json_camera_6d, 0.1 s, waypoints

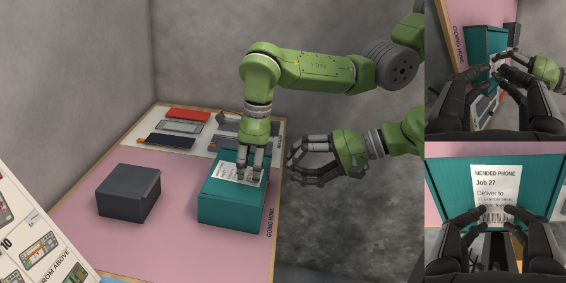R 90 68 788, -4 87 50, 25 -47 85, 30, tips 19 -23 147, 18 23 147, -18 24 147, -18 -23 147. L 181 55 731, -85 30 42, -45 -83 -33, 15, tips 18 16 146, 18 -16 147, -18 -16 146, -18 16 147. Base. Camera 1342, 3 -87 -50
{"right": {"position": [0.090, 0.068, 0.788], "rotation": [-0.969, -0.153, 0.195, 0.245, -0.474, 0.846], "gripper": 0.030, "thumb": [0.019, -0.023, 0.147], "index": [0.018, 0.023, 0.147], "middle": [-0.018, 0.024, 0.147], "ring": [-0.018, -0.023, 0.147]}, "left": {"position": [0.181, 0.055, 0.731], "rotation": [-0.252, 0.475, -0.843, -0.453, -0.828, -0.330], "gripper": 0.015, "thumb": [0.018, 0.016, 0.146], "index": [0.018, -0.016, 0.147], "middle": [-0.018, -0.016, 0.146], "ring": [-0.018, 0.016, 0.147]}, "base": [0.000, 0.000, 0.000]}

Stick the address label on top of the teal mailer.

{"right": {"position": [0.092, 0.063, 0.786], "rotation": [-0.969, -0.145, 0.202, 0.247, -0.475, 0.845], "gripper": 0.054, "thumb": [0.019, -0.035, 0.147], "index": [0.018, 0.039, 0.147], "middle": [-0.018, 0.034, 0.147], "ring": [-0.018, -0.034, 0.147]}, "left": {"position": [0.181, 0.049, 0.727], "rotation": [-0.244, 0.475, -0.846, -0.461, -0.824, -0.330], "gripper": 0.036, "thumb": [0.018, 0.028, 0.146], "index": [0.018, -0.028, 0.147], "middle": [-0.018, -0.028, 0.146], "ring": [-0.018, 0.027, 0.147]}, "base": [0.000, 0.000, 0.000]}
